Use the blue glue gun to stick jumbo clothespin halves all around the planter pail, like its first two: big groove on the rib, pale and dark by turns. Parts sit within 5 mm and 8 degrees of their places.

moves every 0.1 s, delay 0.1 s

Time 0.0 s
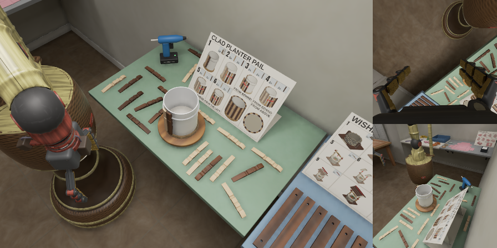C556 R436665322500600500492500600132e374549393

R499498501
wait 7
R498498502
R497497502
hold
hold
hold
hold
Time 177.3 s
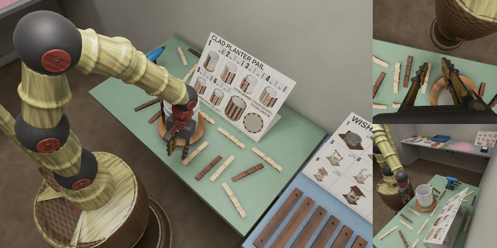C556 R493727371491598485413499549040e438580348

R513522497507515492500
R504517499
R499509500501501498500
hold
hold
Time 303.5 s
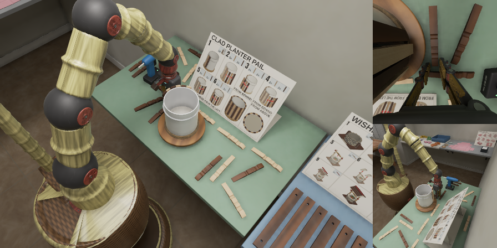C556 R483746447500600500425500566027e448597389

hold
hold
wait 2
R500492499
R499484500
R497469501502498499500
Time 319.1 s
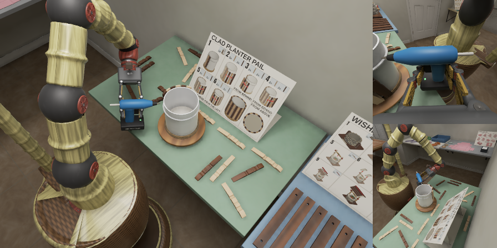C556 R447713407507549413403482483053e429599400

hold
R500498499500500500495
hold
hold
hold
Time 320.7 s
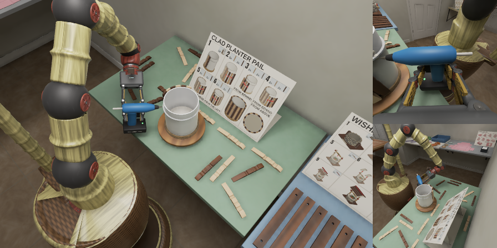C556 R448719407507549413403483483049e430602404

hold
R500499498
hold
hold
hold
R496495499
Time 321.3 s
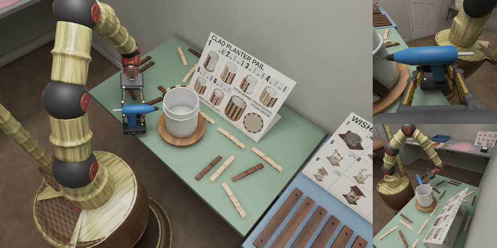C556 R448721407507550413403483483053e431603405

R492492499500499500500
R489489504500498499500
R490489513500496499500
R497494532500492498500
R505499547501488497500
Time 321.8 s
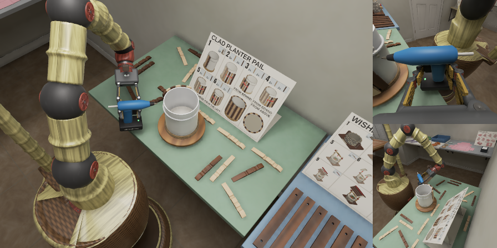C556 R443718411511549414404484478053e427601405

R511504558501485497500
R514505561501484497500
R514505562502483496500
R514505562503483496500
R514505563503483497500
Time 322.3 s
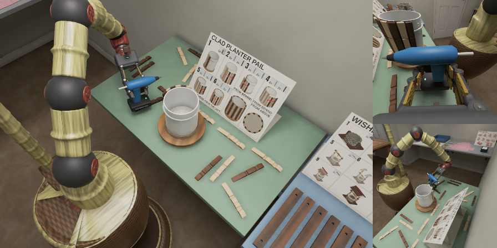C556 R449721443537549421412490453053e421613418

R515505563503483497500
R515505563503483497500
R514505562503483497500
R513506557503484497500
R512508548503486497500
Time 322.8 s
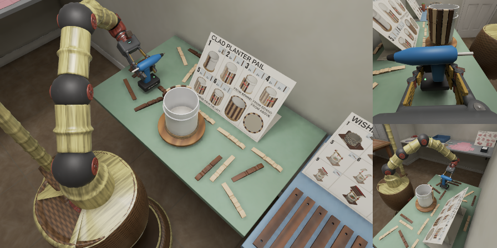C556 R457725476560550437429497430053e416628431

R508511531502490498500
R504512515502494499500
R502510504
R501506500501499500526
hold
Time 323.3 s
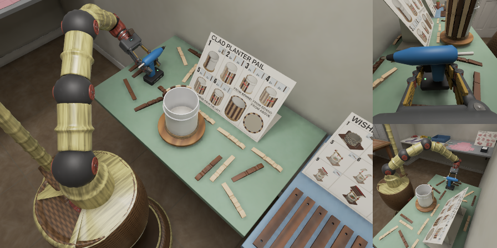C556 R459730488568550446438500422053e414638436

R501502499
hold
hold
hold
hold
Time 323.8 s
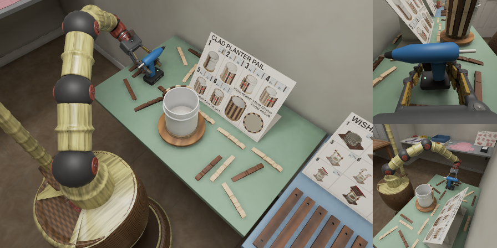C556 R459732488568550446438500422066e414639437

hold
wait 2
R496496501
R491493505
R484488511
R478484516
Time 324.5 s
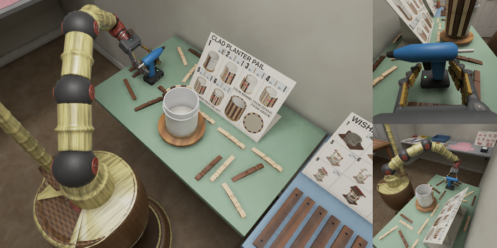C556 R458730489568550446438500422080e413639437

R472479519
R468479515501501502460
R466484499505503506460
R467491480509505510460
R470497461513507513500
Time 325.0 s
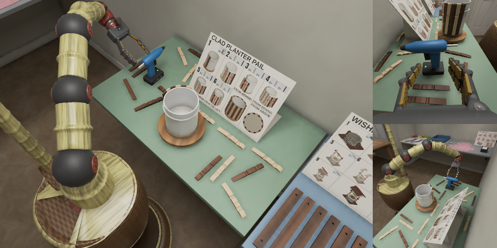C556 R443723497565554446436500423080e407641437

R471503450515510517500
R474507447518511520462
R477509449521513522500
R483509452524514522500
R488509456527515522500
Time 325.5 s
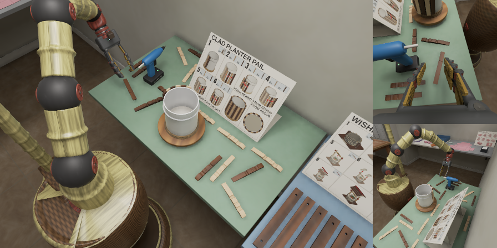C556 R430725476542580457427502432053e410609414

R493509462528515521500
R504508476525513518500
R516509492520510514500
R523513507511505508500
R523517514504502503500
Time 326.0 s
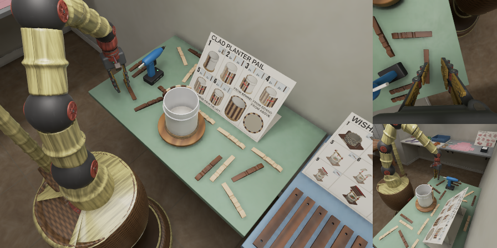C556 R428730459503600496412501453036e420589386

R515517511
R506513503
R500506497
hold
R500498498
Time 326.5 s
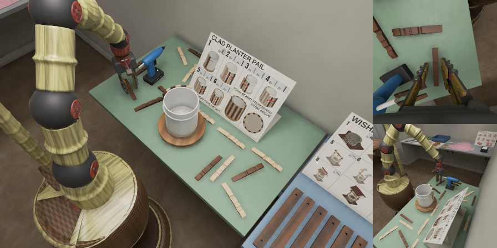C556 R435738464500600499411499454036e424593391

hold
R501499499500500500496
R500503499
R500507498
R500510498
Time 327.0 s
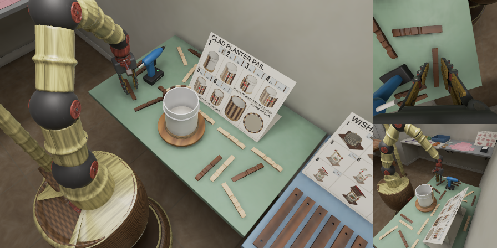C556 R435739464500600500411500454036e424594392

R500511499
R500509499
R500506499
hold
hold
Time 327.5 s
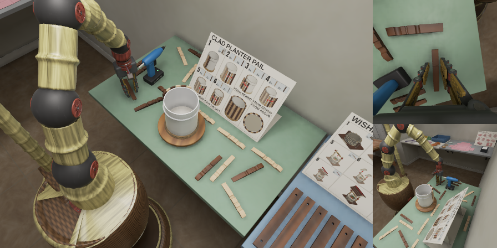C556 R435745463500600500411500454032e425596395

R500498498501500500483
hold
R500499499500500500500
hold
hold
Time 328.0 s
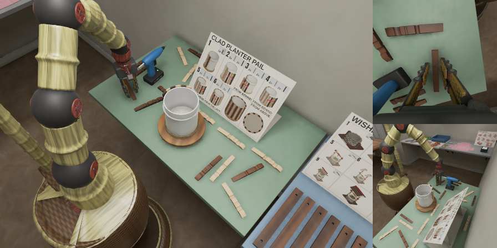C556 R435745463500600500411500454032e425596395

hold
hold
hold
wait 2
R500492498
R501485496499499499500
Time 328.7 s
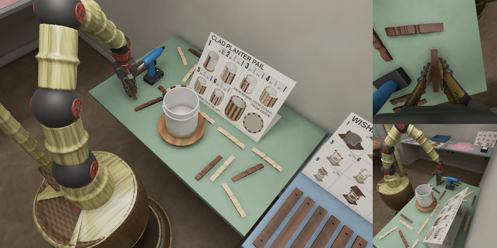C556 R435745463500600500411500454018e425596395

R504478491495495497500
R508476484489491494500
R512477476483486489500
R517480469478482484500
R520482466477480480500
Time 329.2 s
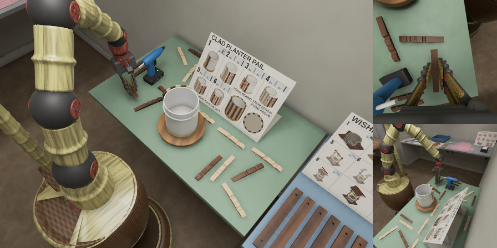C556 R437737459506599490416500446018e423593392

R520482465478479478500
R520482464479479476500
R521481464480478475500
R521481466483478473500
R520481466485478472500
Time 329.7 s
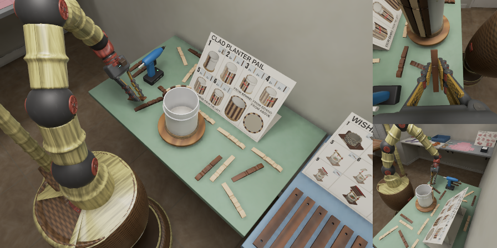C556 R448727440553577464444500417018e414595395

R519481466487479471500
R519481467489479470500
R520481467492479469500
R519482468494479470500
R520484473497481474500
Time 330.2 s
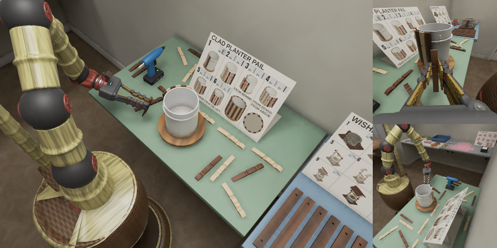C556 R457719424590537477475500403018e403600396

R521487478498485479500
R519491486499491487500
R514496493500496494500
R508498497500499498500
hold
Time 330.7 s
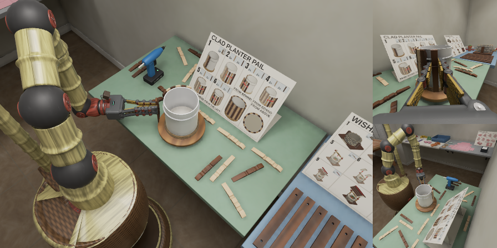C556 R468713414600501502502500400018e401609403

hold
hold
hold
R502500498
R504501497500499500500
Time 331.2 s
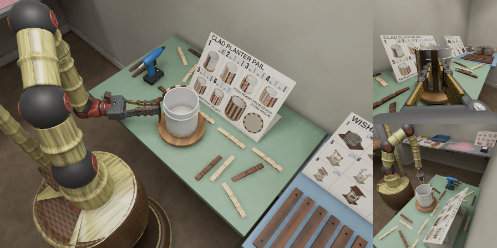C556 R468713413600500502502500400018e401609403

R505501496
R505500496
R505499498
R504499499
hold
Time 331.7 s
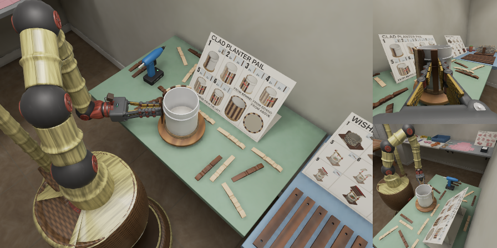C556 R471714413600500503503500400018e403610404

R501499498
hold
R501498498
R501498499
R501499499
R501499499
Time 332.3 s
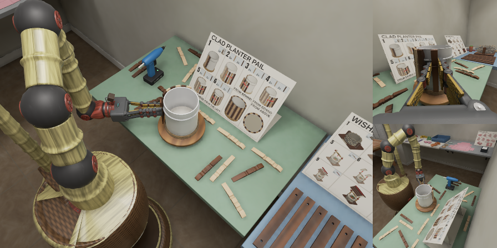C556 R471714413600500503503500400018e404610404

hold
R501498498
R500498498
hold
hold
hold
R500499499
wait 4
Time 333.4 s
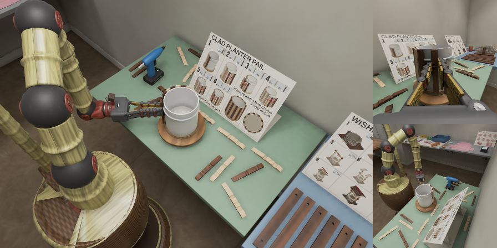C556 R472714413600500503503500400018e404610404

hold
R501498499
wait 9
R501498498501500500510
R501498498501500500509
hold
hold
R500499499
hold
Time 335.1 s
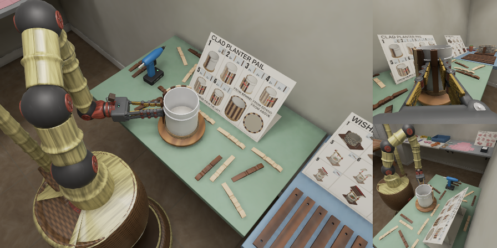C556 R472714412600500503503500400027e404610404

R498499499
R496498498
R490498498
R481499498
R476499498
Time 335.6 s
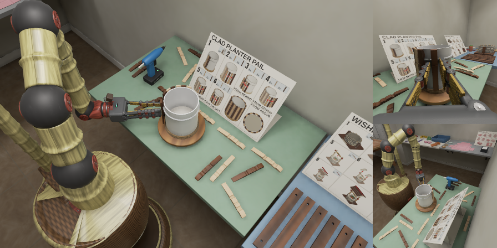C556 R469714412600500503503500400027e402610404

R477498498
R485498498
R494499498
hold
hold
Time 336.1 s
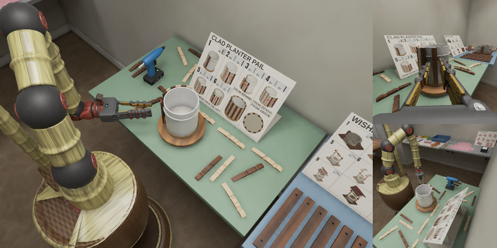C556 R461714412600500503503500400028e394610402

hold
R503500506500506504513
R507502515500513510500
R513506528503525518500
R518509538506534524500
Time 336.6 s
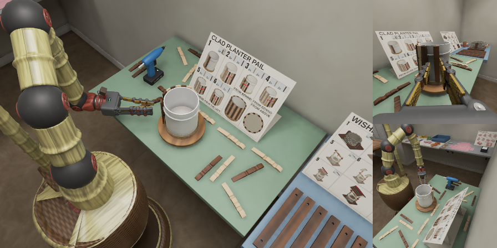C556 R462715415600506494494500400027e398607402

R520510546511540528500
R521511549515542528500
R521510550519541525500
R522510550522540522500
R525508551523536517500
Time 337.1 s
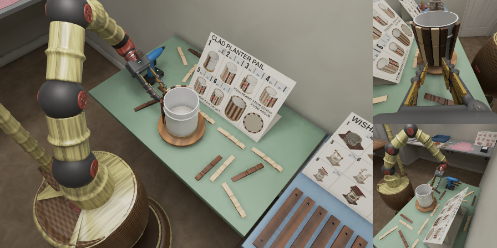C556 R473721442554558439425500434041e424606409

R529508553523533512500
R531508554522530508500
R533507555521528506500
R533506555521527503500
R534507555521527501500
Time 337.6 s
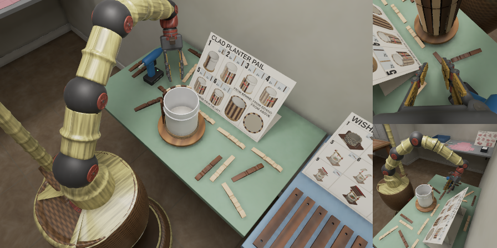C556 R490726472507587451401500486040e448617416

R534507555521527499500
R534507555521527497500
R533507555520527494500
R532509553519526493500
R525514543516522493500
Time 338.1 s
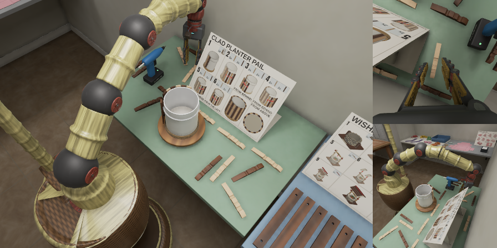C556 R509729502495599485406501534040e462632421

R518517530512516494500
R509517515507509496500
R502514505
R498508499
hold
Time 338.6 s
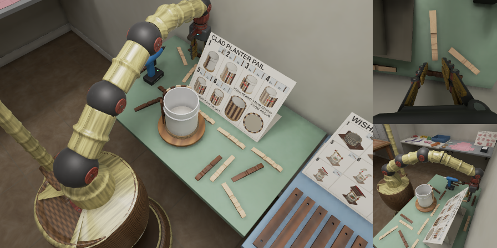C556 R516737514500600500415500552040e466640424

hold
hold
R499499498
hold
R499499498
